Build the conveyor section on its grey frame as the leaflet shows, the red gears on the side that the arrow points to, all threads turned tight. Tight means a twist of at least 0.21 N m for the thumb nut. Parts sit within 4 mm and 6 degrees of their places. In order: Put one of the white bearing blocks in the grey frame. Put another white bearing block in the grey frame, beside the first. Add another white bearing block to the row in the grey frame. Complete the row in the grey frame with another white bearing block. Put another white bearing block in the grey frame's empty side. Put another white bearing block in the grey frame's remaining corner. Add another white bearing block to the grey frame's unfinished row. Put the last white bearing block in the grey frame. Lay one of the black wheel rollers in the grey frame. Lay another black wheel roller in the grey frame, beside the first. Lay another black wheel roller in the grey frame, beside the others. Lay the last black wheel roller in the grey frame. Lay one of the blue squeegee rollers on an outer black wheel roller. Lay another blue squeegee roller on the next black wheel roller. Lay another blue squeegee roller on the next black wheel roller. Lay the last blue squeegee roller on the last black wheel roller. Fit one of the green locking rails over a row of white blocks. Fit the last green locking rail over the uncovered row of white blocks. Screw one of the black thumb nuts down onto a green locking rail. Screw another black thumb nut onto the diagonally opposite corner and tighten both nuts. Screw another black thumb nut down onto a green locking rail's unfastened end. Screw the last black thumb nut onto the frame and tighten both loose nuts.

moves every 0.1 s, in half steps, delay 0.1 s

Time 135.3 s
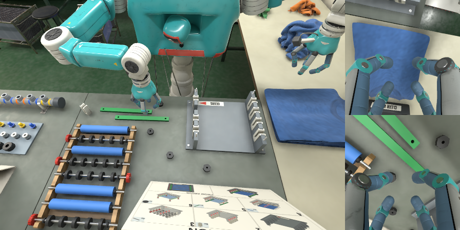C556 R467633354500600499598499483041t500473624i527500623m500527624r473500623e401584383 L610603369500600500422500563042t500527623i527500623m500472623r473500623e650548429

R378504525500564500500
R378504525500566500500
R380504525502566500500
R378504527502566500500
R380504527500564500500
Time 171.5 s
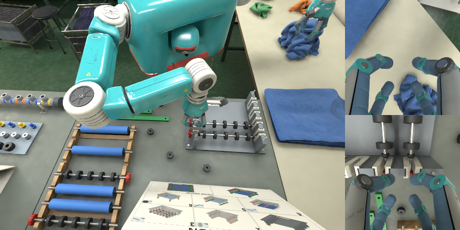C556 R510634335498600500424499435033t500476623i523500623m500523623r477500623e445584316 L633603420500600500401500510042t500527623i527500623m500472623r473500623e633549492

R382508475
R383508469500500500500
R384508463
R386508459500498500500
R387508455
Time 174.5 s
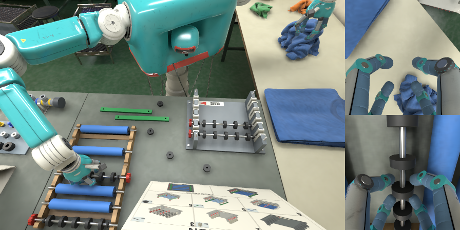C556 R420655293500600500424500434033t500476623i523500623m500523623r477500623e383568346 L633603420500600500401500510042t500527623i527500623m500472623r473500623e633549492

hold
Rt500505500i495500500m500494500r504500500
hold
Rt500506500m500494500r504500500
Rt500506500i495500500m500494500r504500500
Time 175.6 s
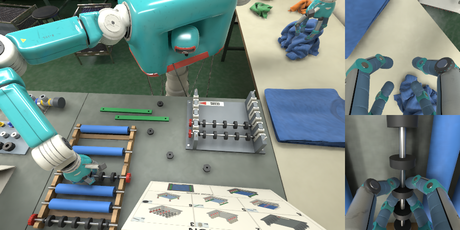C556 R420655293500600500424500434016t500485624i515500624m500515624r485500624e383568346 L633603420500600500401500510042t500527623i527500623m500472623r473500623e633549492

Rt500518490i477500486m500476486r520500487
Rt500522486i471500480m500470479r527500481
R500482502i473500482m500471480r525500483
R502452502
R523434511500490500500
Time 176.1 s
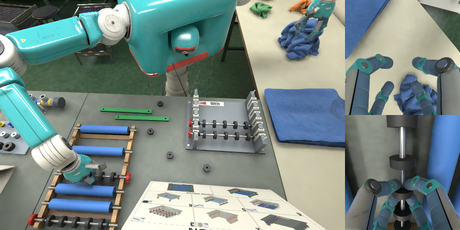C556 R419655294500600500424500434011t500488623i512500622m500512623r487500622e383568346 L633603420500600500401500510042t500527623i527500623m500472623r473500623e633549492

R557436527500474500500t500520488
R586448539500454500500
R599462545500436500500
R606472550500424500500
R606474550500420500500
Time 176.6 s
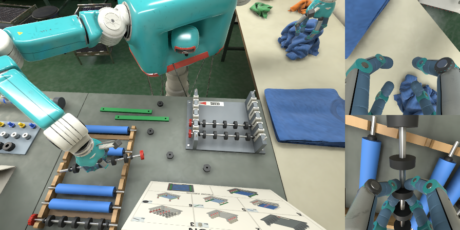C556 R436640301500600500450500413011t500488623i512500622m500512623r487500622e384564346 L633603420500600500401500510042t500527623i527500623m500472623r473500623e633549492

R606476550500418500500
R608476552500418500500
R608476552500420500500e566532442
R608474550502420500500e580528440
R606476550502420500500e588526443
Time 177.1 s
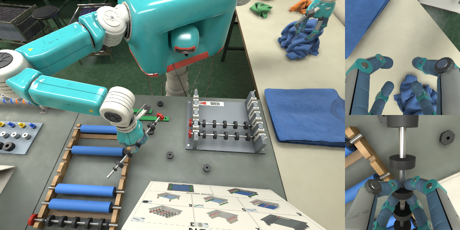C556 R466634315500600500525500403011t500488623i512500622m500512623r487500622e396573332 L633603420500600500401500510042t500527623i527500623m500472623r473500623e633548492

R606476552500420500500e602522447
R608476552500420500500e611518452
R608474552500418500500
R608474552500418500500
R608474552500420500500
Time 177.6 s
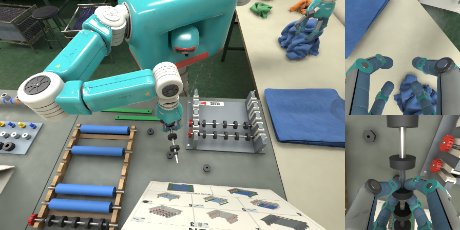C556 R496628329500600500586500449011t500488623i512500622m500512623r487500622e425578318 L633603420500600500401500510042t500527623i527500623m500472623r473500623e633549492

R606474552502420500500
R606476552502420500500
R606476552500420500500
R606476552500418500500
R606482552500426500500
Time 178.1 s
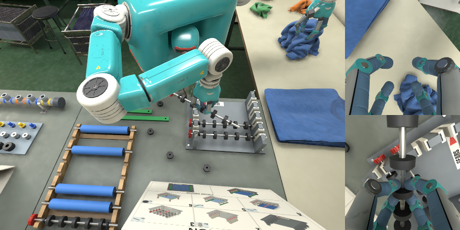C556 R526623343499600500597501523011t500488623i512500622m500512623r487500622e459577317 L633603420500600500401500510042t500527623i527500623m500472623r473500623e633549492

R605494550500442500500
R581520541500462500500
R540556521500482498500
R509568505
R498558500
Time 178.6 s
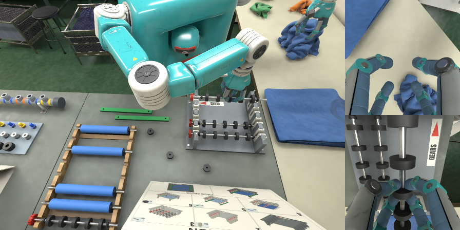C556 R549627354499600500576501565011t500488623i512500622m500512623r487500622e483579326 L633603420500600500401500510042t500527623i527500623m500472623r473500623e633549492

R498534500
R498512500
hold
hold
hold
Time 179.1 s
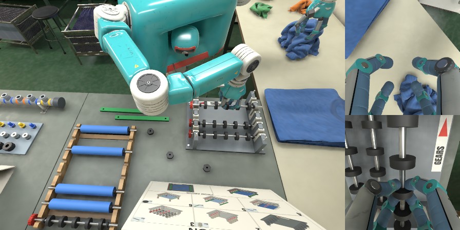C556 R548636354500600500576500565011t500488623i512500622m500512623r487500622e482584326 L633603420500600500401500510042t500527623i527500623m500472623r473500623e633549492

R500500500500500502500
R500506500
R500512500
R498518500
R498518500498502500500
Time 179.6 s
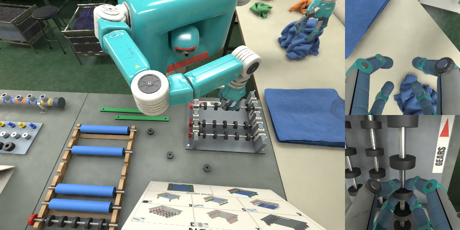C556 R549638354499600500576501565011t500488623i512500622m500512623r487500622e482585326 L633603420500600500401500510042t500527623i527500623m500472623r473500623e633549492

R500520502e502504502
R500526502500500500500
R500530500
R500532502
R500526502
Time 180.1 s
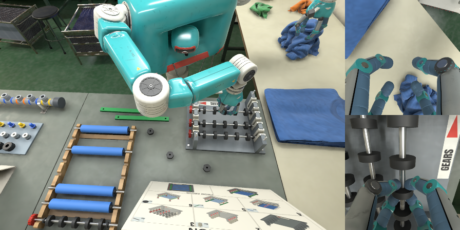C556 R548645353499600500577501564011t500488623i512500622m500512623r487500622e482588327 L633603420500600500401500510042t500527623i527500623m500472623r473500623e633548492

R500518502
R498510500
R498504500
hold
hold
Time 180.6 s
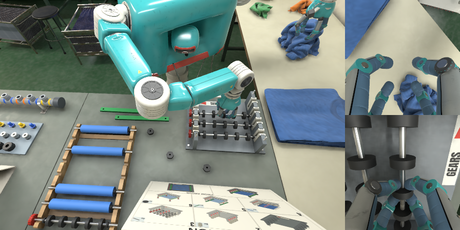C556 R548651353499600500576501564011t500488623i512500622m500512623r487500622e482591327 L633603420500600500401500510042t500527623i527500623m500472623r473500623e633548492

Rt500511495i486500493m501485492r513500493
R500496502t500499500i499500500m500499500r501500500
Rt500499500i501500500m500501500r499500500
R500492502t500498500i502500500m500502500r497500500
R500468502t500497499i503500499m500503499r497500499
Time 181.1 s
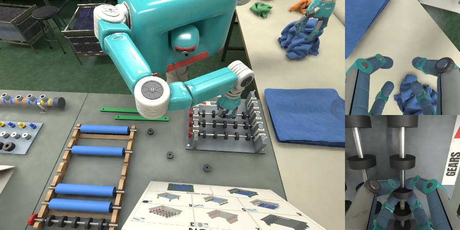C556 R548650354499600500577501564015t500486624i514500623m500514624r486500623e482591327 L633603420500600500401500510042t500527623i527500623m500472623r473500623e633548492

R498440500t500492499i508500499m500509499r492500499
R488416496t500491499i510500499m500510499r491500500
R471412488t500494500i507500500m500507500r494500501
R437440470i503500501m500503500
R407474456
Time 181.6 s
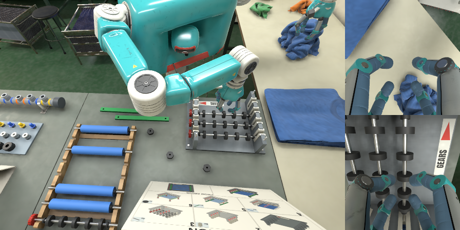C556 R546635352499600500576501564033t500477623i523500622m500523623r477500622e479583324 L633603420500600500401500510042t500527623i527500623m500472623r473500623e633548492

R392496448
R392504448
R392506448
R392506446e376488492
R390506446
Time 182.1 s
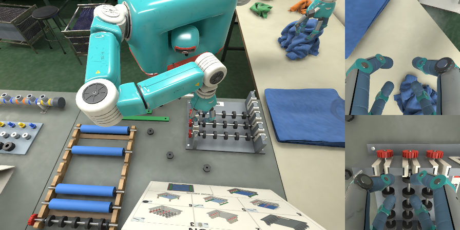C556 R518633338499600500577501564033t500476623i523500623m500524623r477500623e450582316 L633603420500600500401500510042t500527623i527500623m500472623r473500623e633548492

R392506446500498502500
R395506442
R397506438
R397506436500500500500
R398506432
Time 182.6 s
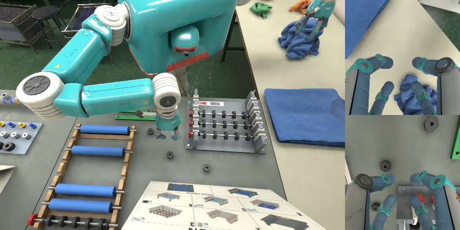C556 R489635322499600500576501565033t500476623i523500623m500524623r477500623e417578321 L633603420500600500401500510042t500527623i527500623m500472623r473500623e633549492

R400506429
R405506427
R407504424500498500500
R409504422
R411506420
